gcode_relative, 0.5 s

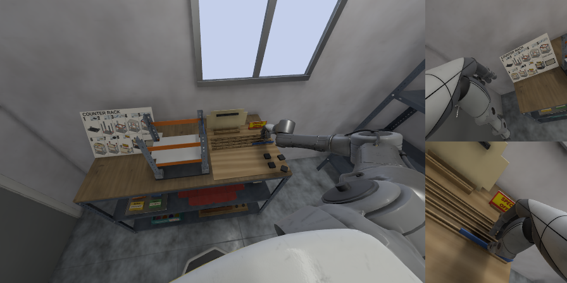R 611 -614 911, 5 -2 -100, 97 -25 5, 12, tips 16 36 135, 25 65 135, 7 65 135, -11 66 131. L 536 441 1434, 0 0 -100, -100 0 0, 104, tips 9 10 133, 25 -112 135, 7 -113 135, -11 -113 131. Base. Head -23 47. Camera 128 -31 1601, 63 -26 -73, -39 -92 0

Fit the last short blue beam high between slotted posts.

T1 G91 G1 X6.4 Y-1.0 Z-40.7 A0.2 B-0.9 C-0.2 S12.5
